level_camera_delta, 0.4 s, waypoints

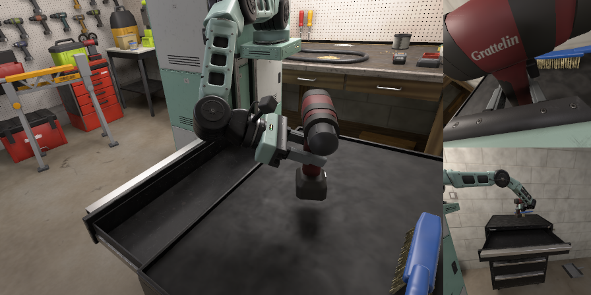R 165 297 466, 93 34 -14, -21 16 -97, 42. Camera 1396, -5 50 87, 100 9 0

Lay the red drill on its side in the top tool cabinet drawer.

R459468531509505522490
